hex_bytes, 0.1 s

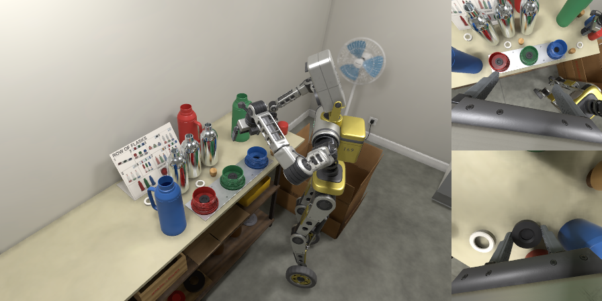R 314 1285 1746, -4 100 -1, -32 0 95, 57. L 92 826 1095, -16 91 39, 92 0 39, 110. Base. Camera 2106, 0 64 77, 100 0 0

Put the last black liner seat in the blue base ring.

88977D77080B7EE77E929800800800800800800000800800800
